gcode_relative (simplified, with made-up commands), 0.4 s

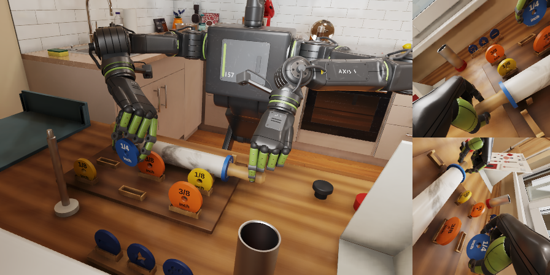R 647 -77 104, 42 -8 -90, 19 98 0, 37, tips 15 12 124, 14 81 125, 6 45 63, -10 42 56, -22 42 51. L 530 158 49, 1 -9 -100, -100 1 -1, 11, tips 15 -30 124, 15 -67 125, 7 -45 63, -10 -42 56, -22 -42 51. Camera 1047 240 378, -84 -32 -44, -38 93 4

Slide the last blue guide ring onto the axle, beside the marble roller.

T1 G91 G1 X-27.6 Y-18.0 Z17.8 A-0.2 B0.1 C-15.2 S21.7
T2 G91 G1 X0.0 Y0.0 Z0.0 A0.0 B0.0 C0.0 S0.0
T2 M100 (ring) -0.2 -2.1 -1.4
